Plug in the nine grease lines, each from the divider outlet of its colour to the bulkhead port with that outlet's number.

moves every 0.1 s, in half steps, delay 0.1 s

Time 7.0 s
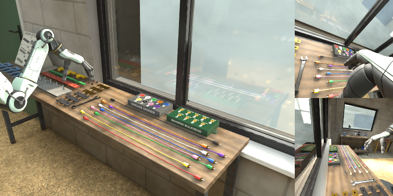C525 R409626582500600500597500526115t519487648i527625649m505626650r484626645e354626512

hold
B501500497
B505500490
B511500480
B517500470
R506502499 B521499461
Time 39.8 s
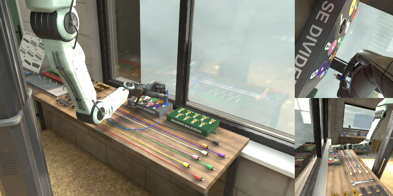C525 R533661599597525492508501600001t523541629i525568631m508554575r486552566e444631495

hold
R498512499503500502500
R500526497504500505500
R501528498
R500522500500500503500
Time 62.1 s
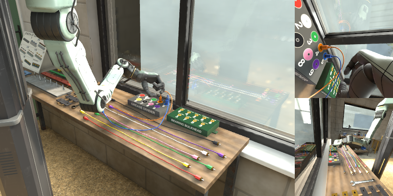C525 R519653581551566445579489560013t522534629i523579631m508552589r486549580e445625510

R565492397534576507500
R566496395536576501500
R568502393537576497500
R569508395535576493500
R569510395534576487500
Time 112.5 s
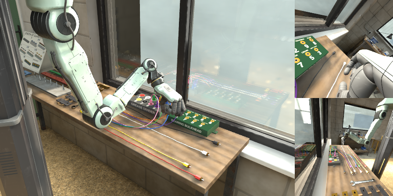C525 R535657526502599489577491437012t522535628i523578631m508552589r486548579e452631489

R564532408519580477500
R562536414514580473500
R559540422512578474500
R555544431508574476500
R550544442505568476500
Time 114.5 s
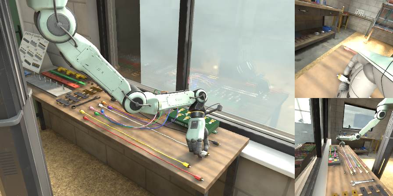C525 R567684492529594483449500414012t522535628i524578631m508552589r486548579e487615493

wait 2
Rt500501501i500498500
Rt500504500i500495500
hold
Rt500504500i500495500
Ri500495500
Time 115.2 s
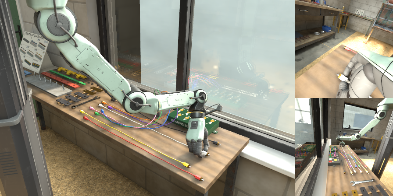C525 R567685492529594483449500414008t522537629i524575631m508552589r486548579e487615493

Ri500495500
Rt500502500i500497500
Rt500499499i500498499
Rt501502498i501496497m500500497r500500498
Rt501503498i501495497m500500496r500500496
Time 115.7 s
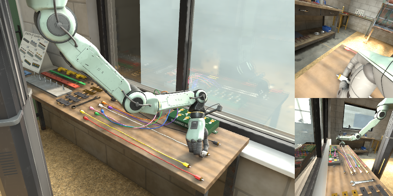C525 R567685492529594483449500414003t522539629i524570631m508552589r486548579e487615493

Rt501502499i501498499
R500496500t500503499i500497500m500500496r500500496
R502494501r500501497
R500488500t500504499i500497499m500500497
R500482500t501505499i501496498m500500498r500501498
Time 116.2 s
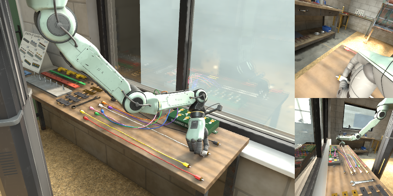C525 R567684492529594483449500414002t522540628i524568631m508553583r486549574e487615493

R500476500m500500497r500501497
R501474498t500503499i500497499m500500497
R500482500t500503499i500497499m500501497
hold
hold
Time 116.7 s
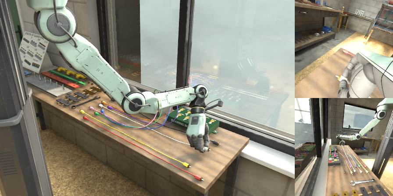C525 R567679492529594483449500414001t522540628i524568631m508553580r486550571e486616492

hold
R498482503497486500500t501504499i501496498m500500501
R494462508496472502500t501507497i502493496
R485448517494458505500t501510496i502490495m500500499r500501499
R479442529494446508500t501510495i502490494
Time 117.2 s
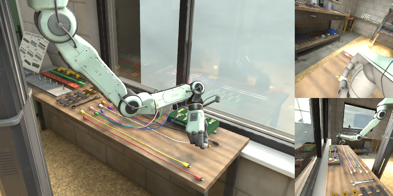C525 R567673493530594486462498408001t523541629i525568631m508554579r486550570e482619492

R470442545493438513500t501512495i502488494
R462444556491432519500i502488493
R452448569491426523500t502513494i502487493m500500501
R447454580488424526500r500499501
R444458588484424528500i502486492
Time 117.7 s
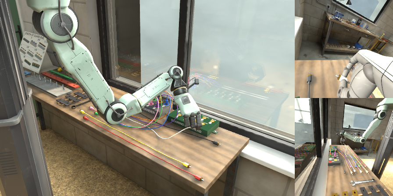C525 R556658509520598495525490404000t523541629i526568632m508554578r486551569e467627490

R442464594482424529500t501514493i500486491
R441470598477426528500
R440474603472426524500t503516491i494487491
R438476606468428521500
R436478609464428519500t507517491i494486491r500501499
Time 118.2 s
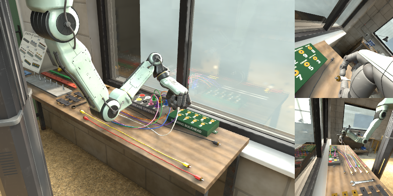C525 R541650532503598483580487441000t519542629i534565630m508554579r486550570e459628496

R438482613463428513500
R437486615461430509500t507518490i498483489m500500499
R437490617460430503500
R436494619461428496500
R437498620461428489500t503520489i503482487m500500499r500500499
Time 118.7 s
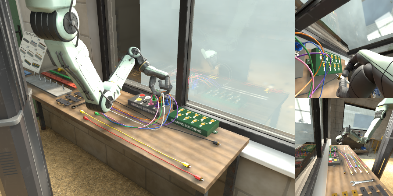C525 R524644562516586451599488510000t524541629i526567632m508554578r486551569e451625509

R440502620462430485500
R444508618465430480500
R448516616468428476500
R454526610471428472500t502521488i504481487m500500499r500501499
R462534603475428470500
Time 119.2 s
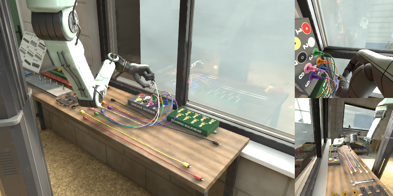C525 R509644595563559450568490573000t525541629i524567632m508554577r486551569e440623515

R471544590480432470500
R485554575486436472500
R497560552489444477500
R508558533490454483500
R511550518494466488500
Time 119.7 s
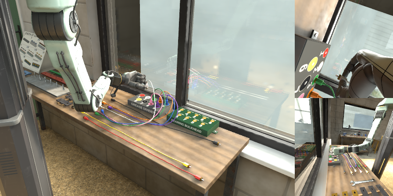C525 R504656620596529493508497600000t525541629i525567632m508554576r486552568e437626510

R511538508497478493500
R508524499498488499500
R504508498t501518491i503483489m500501499r500500499
Rt500513493i502487491m500501498
Rt500510495i502491494
